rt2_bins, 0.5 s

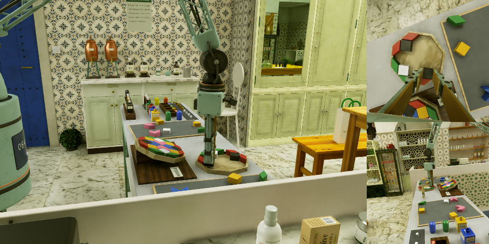R 785 -104 798, 0 0 -100, -48 -88 0, 34. Camera 449 -1046 1204, 23 93 -27, 97 -24 1

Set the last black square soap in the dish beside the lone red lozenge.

0 127 128 123 128 128 128 191
